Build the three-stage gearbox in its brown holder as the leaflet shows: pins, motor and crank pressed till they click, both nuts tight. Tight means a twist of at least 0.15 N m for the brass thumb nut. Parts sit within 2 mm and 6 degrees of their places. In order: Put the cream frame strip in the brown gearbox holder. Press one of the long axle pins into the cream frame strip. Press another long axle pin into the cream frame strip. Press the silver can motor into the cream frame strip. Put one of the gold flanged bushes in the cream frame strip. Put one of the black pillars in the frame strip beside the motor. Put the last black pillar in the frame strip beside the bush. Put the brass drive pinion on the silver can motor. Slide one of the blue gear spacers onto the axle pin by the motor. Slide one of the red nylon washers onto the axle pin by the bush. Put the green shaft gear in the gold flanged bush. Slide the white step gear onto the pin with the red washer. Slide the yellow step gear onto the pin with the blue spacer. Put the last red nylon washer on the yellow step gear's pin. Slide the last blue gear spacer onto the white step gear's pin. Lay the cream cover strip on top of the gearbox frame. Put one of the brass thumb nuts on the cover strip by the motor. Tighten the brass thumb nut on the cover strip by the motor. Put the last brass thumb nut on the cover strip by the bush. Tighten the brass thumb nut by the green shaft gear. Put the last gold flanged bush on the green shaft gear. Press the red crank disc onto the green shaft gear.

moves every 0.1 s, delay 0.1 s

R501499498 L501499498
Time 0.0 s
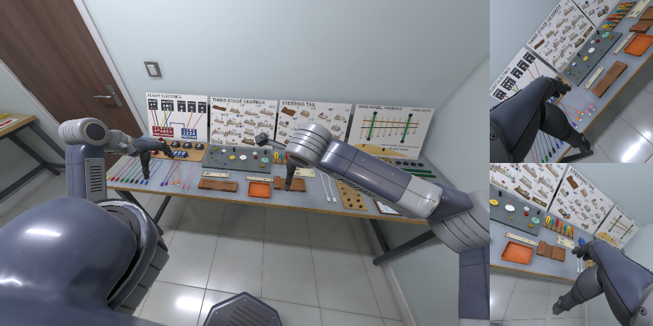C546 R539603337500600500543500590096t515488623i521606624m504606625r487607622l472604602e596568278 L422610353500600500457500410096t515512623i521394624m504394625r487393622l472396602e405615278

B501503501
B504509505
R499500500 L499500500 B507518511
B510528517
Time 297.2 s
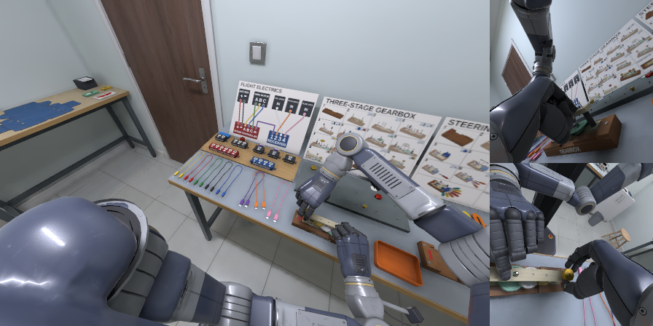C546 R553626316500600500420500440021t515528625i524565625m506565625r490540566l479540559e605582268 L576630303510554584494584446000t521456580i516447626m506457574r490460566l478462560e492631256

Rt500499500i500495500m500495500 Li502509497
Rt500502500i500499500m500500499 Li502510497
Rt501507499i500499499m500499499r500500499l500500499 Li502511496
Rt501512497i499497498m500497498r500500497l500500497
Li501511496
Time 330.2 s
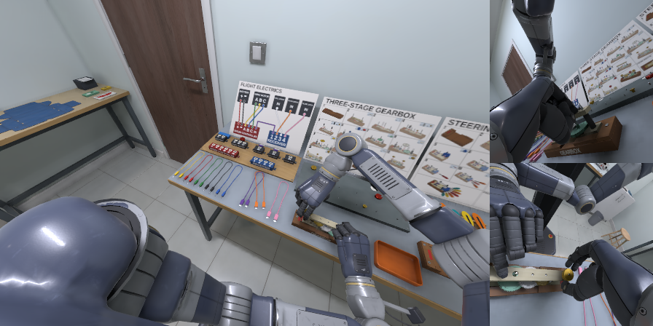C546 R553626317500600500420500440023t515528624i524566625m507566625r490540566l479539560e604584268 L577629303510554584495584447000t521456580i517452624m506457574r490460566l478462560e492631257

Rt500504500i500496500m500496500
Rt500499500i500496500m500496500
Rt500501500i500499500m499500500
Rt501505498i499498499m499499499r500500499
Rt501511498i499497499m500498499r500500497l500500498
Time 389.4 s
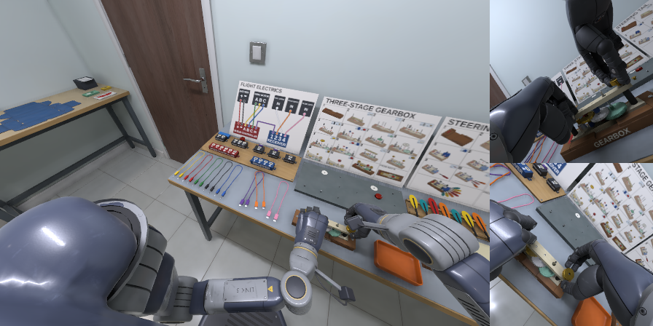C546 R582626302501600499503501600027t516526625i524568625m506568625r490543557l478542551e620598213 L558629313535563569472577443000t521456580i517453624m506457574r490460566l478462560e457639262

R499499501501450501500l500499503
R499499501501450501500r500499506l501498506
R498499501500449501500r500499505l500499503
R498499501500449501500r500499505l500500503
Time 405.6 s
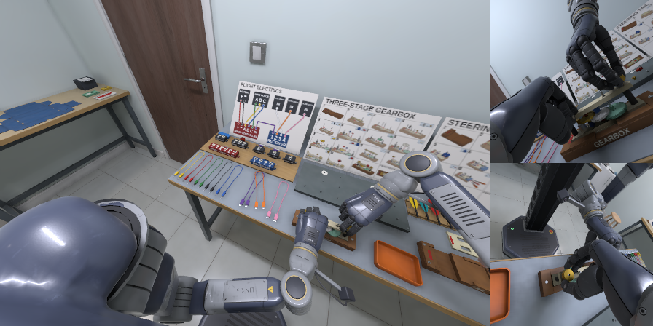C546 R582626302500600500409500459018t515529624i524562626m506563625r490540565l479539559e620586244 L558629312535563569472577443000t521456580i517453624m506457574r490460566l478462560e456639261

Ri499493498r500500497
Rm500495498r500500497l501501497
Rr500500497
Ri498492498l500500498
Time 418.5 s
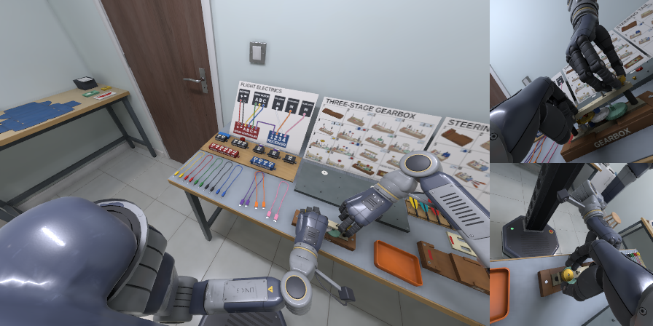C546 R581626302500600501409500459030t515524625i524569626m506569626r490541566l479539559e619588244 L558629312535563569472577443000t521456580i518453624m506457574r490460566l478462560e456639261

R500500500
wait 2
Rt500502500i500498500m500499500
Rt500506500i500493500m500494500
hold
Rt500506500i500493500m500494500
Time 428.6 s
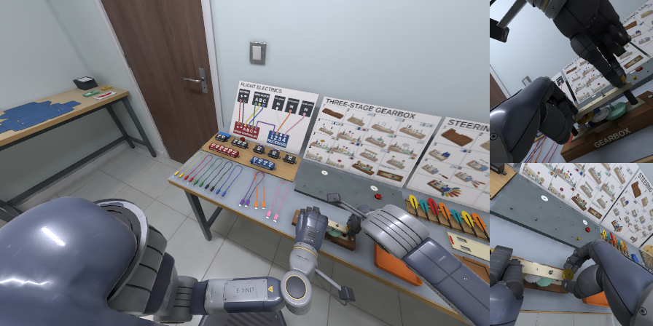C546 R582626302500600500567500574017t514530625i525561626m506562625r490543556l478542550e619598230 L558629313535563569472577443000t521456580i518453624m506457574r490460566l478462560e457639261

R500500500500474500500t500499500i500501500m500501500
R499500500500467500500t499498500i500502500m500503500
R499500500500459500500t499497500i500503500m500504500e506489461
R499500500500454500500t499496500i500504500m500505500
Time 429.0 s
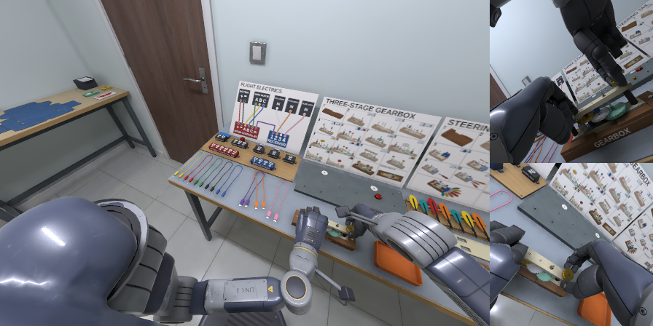C546 R582626302500600499530501595021t515527625i525564626m506564625r490543556l478542550e622594217 L558629313535563569472577443000t521456580i518453624m506457574r490460566l478462560e457639262

R499499500501454501500t499496499i500507499m500505500r500499502l500499501e509474472
R498499500501455501500t500498500i499505500r500498506l501498505e512459486
R499499500501457501500r500499505l500498504e509468496
R500498501501458501500i499500500r500499503l501498506
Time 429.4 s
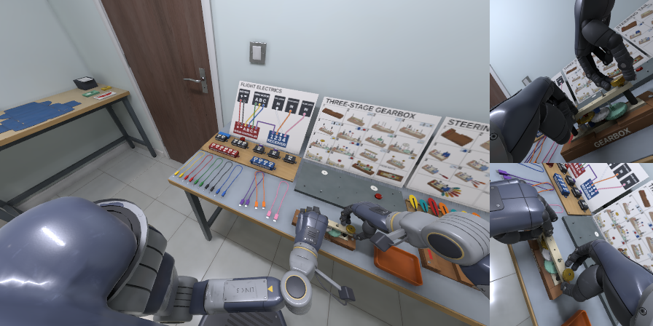C546 R582627302501600499464502593031t515524624i524570626m507569625r490541559l478540553e626581210 L558629313535563569472577443000t521456580i518453624m506457574r490460566l478462560e457639262

R499499501500457501500r500498503
R499499500500453501500r500498504l501500504
R498500500500450500500l500500502e499502537
R498500500500449500500l500500502
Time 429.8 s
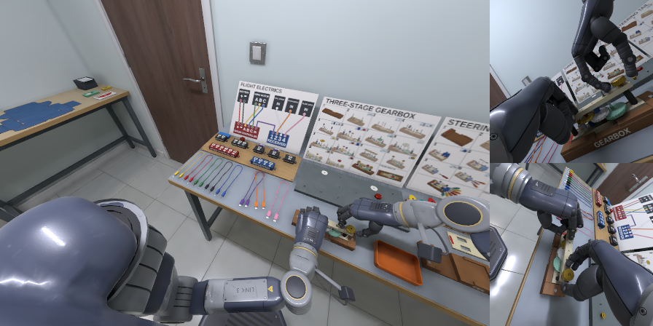C546 R582626302500600500414500550031t515524625i523569625m507570625r490539564l479539558e626583222 L558629313535563569472577443000t521456580i518453624m506457574r490460566l478462560e457639262

R498499500500450500500r500501501e495494547
R499499500500455500500r500501501
R499500500500462500500m500500501r500501501e493490536
R499500500500472500500
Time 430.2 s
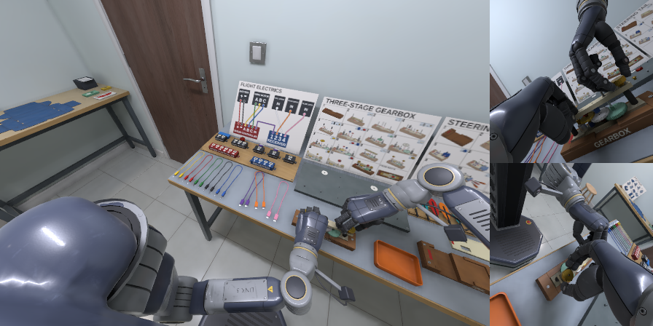C546 R581626302500600500402500482031t515524625i523569625m506570625r490540565l479539560e623580239 L558629312535563569472577443000t521456580i518453624m506457574r490460566l478462560e457639261

R500500500500481499500
R500500500500490499500
hold
hold
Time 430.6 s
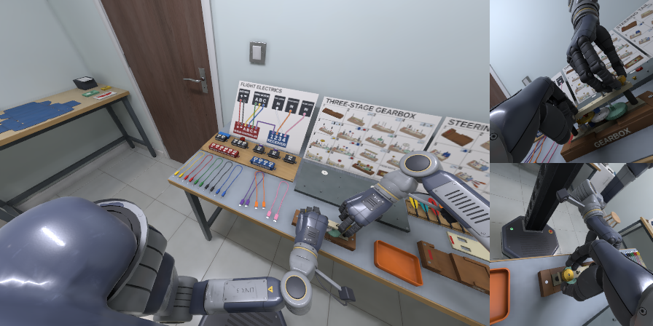C546 R581626302500600500409500459030t515524625i523569625m506569626r490540566l479539560e622579244 L558629312535563569472577443000t521456580i518453624m506457574r490460566l478462560e457639261

hold
Re498509499
Re495518501
Re493522502
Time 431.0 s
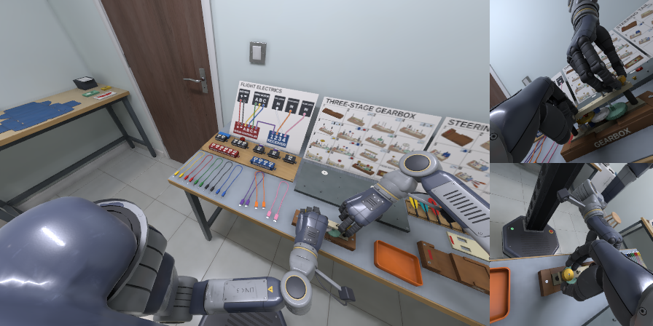C546 R581626302500600500409500459030t515524625i523569625m506569626r490540566l479539560e621583244 L558629312535563569472577443000t521456580i518453624m506457574r490460566l478462560e457639261

Re493519502
hold
hold
hold
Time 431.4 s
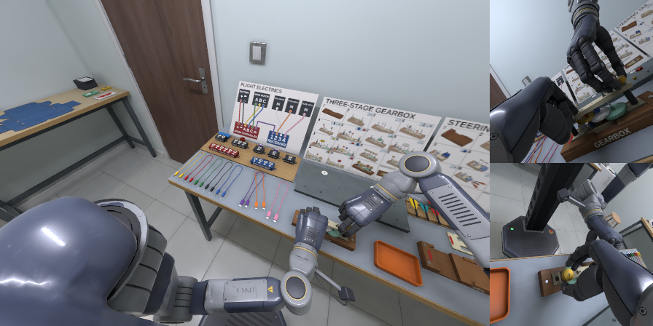C546 R582627302500600500409500459030t515524625i523569625m506569626r490540566l479539560e619588244 L558629312535563569472577443000t521456580i518453624m506457574r490460566l478462560e456639261

Rt500507500i500495500m500494500
hold
Ri500495500m500494500
Rt500501500i500495500m500494500
Ri500495500m500494500
Rt500503499i500499500m500498499
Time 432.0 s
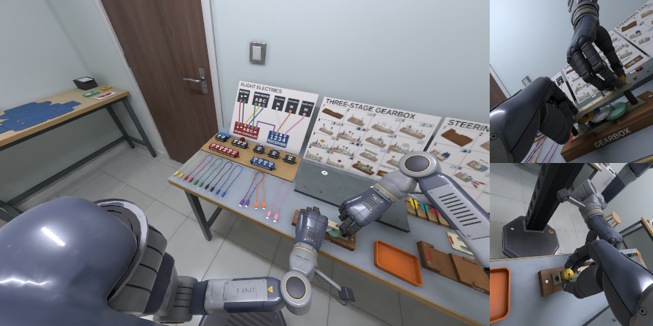C546 R581626302500600500409500459019t515528625i524562626m507562627r490540566l479539560e619588244 L558629312535563569472577443000t521456580i517453624m506457574r490460566l478462560e457639261

Rt501509498i500498499m500498498l500500499
Rt501514496i499497498m499496497r500500497l501500497
Rt501515496i499495498m499494497
Rt501513496r500500497
Rr500500497l501501497
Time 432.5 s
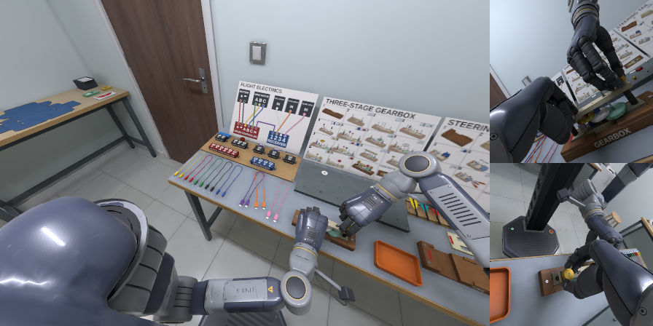C546 R582627302500600500409500459017t515530624i524563625m506562625r490540562l479539556e619588244 L558629312535563569472577443000t521456580i518453624m506457574r490460566l478462560e456639261

Ri499494499
Rr500500497
R498499500500503500500r500500497l500500498
R498499500500510500500e505496491
R499499500500518500500i499495498r500501497l500500498e509493482
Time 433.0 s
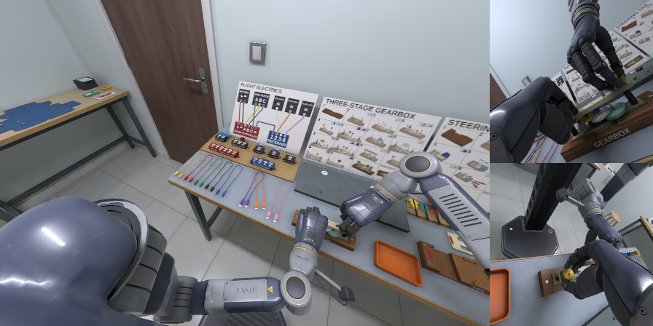C546 R581627302500600500406500465017t515530624i524562626m506562625r490540559l479540553e620587243 L558629312535563569472577443000t521456580i518453624m506457574r490460566l478462560e456639261

R499499500500527500500
R499499500500536500500
R499499500500544500500r499501499l500501499
R499499500501549500500
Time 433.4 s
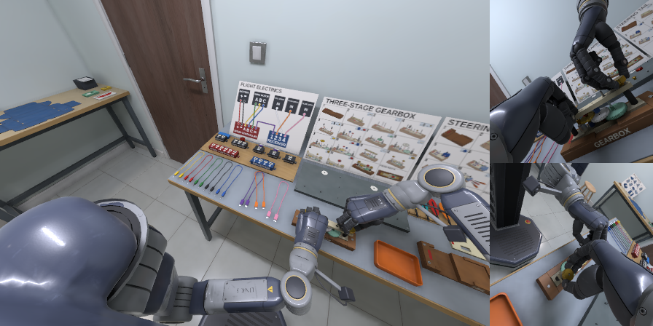C546 R581627302500600499401500516017t515530624i523563625m506562625r490541557l479540552e622591229 L558629312535563569472577443000t521456580i518453624m506457574r490460566l478462560e456639261

R499499500501551500500
R499499500500551500500r500501499l500501499
R499499500500551500500
R499499500500551500500e497503478
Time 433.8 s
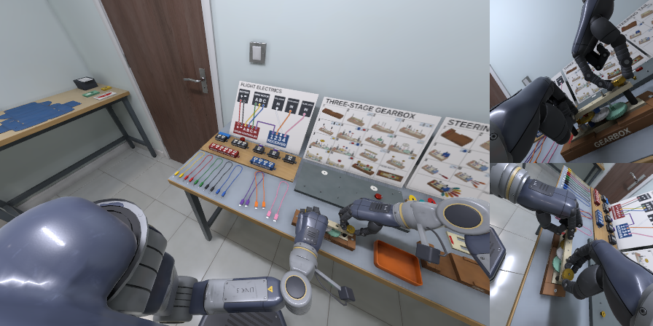C546 R582627302501600500440501580017t515530624i523563625m506562625r490542556l478542551e621597213 L558629313535563569472577443000t521456580i518453624m506457574r490460566l478462560e456639262

R499499500500550500500
R499500500500549500500
R499500500500550500500
R500499500500550500500
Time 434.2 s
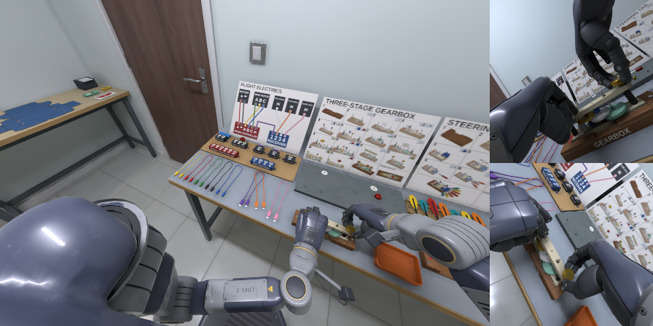C545 R582627302500600500510500600017t514530624i523563625m506562625r490542556l478542551e619600214 L558629313535563569472577443000t521456580i518453624m506457574r490460566l478462560e457639262

R500499500500545500500e498501540
R500499500499537499500
R500499500499528499500
R499499500499520499500
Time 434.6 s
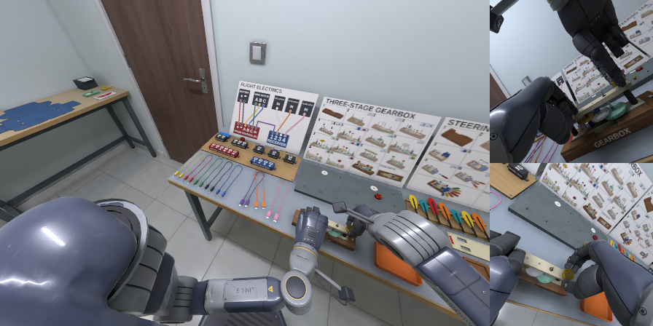C546 R582626302499600500561500579017t514530624i523563625m506562625r490542556l478542551e617601228 L558629313535563569472577443000t521456580i518453624m506457574r490460566l478462560e457639261

R499499500499510499500
hold
hold
R500499500500492500500t501508498i499496499m500496499r500501500e505494491
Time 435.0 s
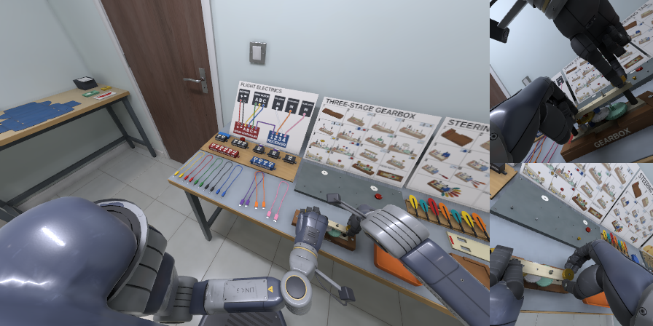C546 R582626302500600500568500573017t514530624i523563625m506562625r490542556l478542551e616602232 L558629313535563569472577443000t521456580i518453624m506457574r490460566l478462560e457639261

R500499500500484500500t500502500i500499500m500499500r500501500
R500499499500474500500t500499500i500501500m500501500r500499500
R499499500500466500500t499498500i500502500m500503500r500499500
R499500500500458500500t499497500i500504500m500504500
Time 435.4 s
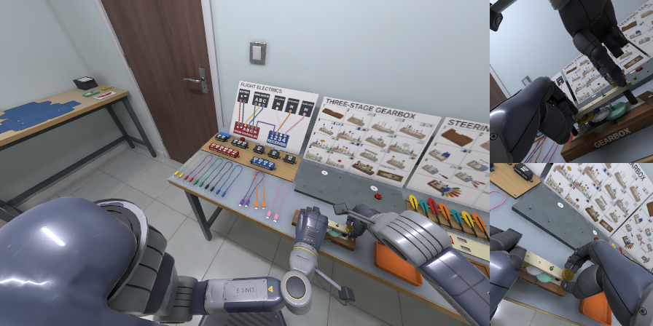C546 R582626302500600500537500593021t515528625i523564625m506563625r490542556l478542551e620599220 L558629313535563569472577443000t521456580i517453624m506457574r490460566l478462560e457639262

R499500500500453500500t499496500i500505500m500506500r500500501l500500501e507485465
R499499500500451500500t500497500r500500503l500499504e510476474
R499499500500452501500r500499503l500499503
R499500500500453501500r500499507l501498505
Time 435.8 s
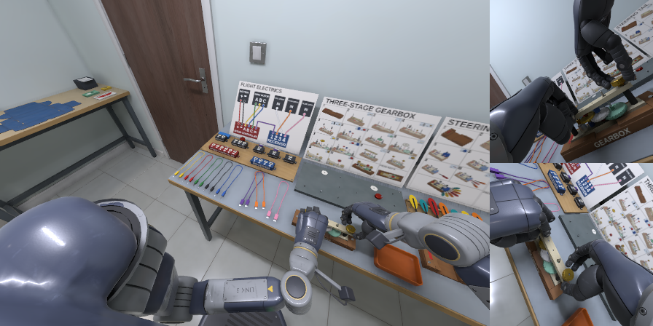C546 R582626303501600499468501595030t514524625i523569625m506569625r490541559l478541554e623591210 L558629313535563569472577443000t521456580i518453624m506457574r490460566l478462560e457639262

R499500500500453501500t501500500l500499503
R499499500500455501500m501500500l500500503
R498499501501458501500r500500502l500500502
R498499500501465500500r500500502e501495526
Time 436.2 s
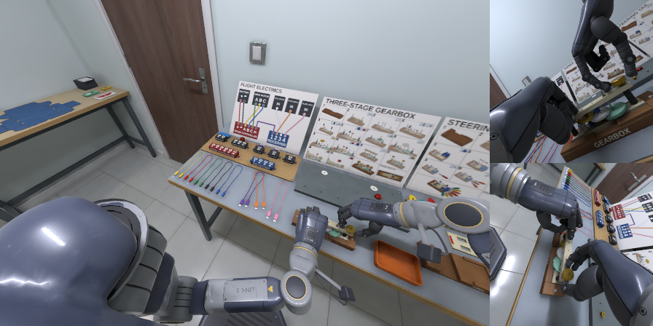C546 R582626303500600500416500554030t515524625i523569625m506569625r490541564l478540557e623590219 L558629313535563569472577443000t521456580i518453624m506457574r490460566l478462560e457639262

R499499499500474500500l501500501
R500499500500484500500l501500501
hold
hold
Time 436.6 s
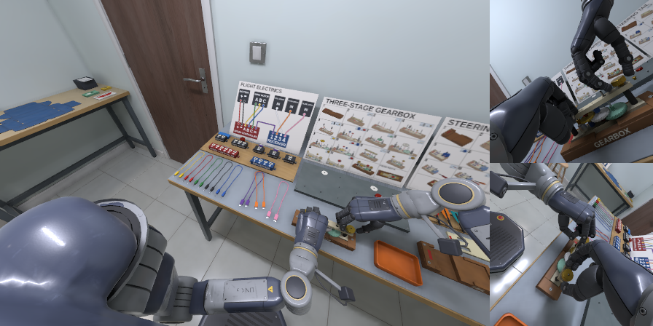C546 R582626303500600500405500531030t515524625i523569625m507569625r490541566l479540559e624589225 L558629313535563569472577443000t521456580i518453624m506457574r490460566l478462560e456639261

R499500499l500499501
hold
Rt500506500i500495500m500495500
hold
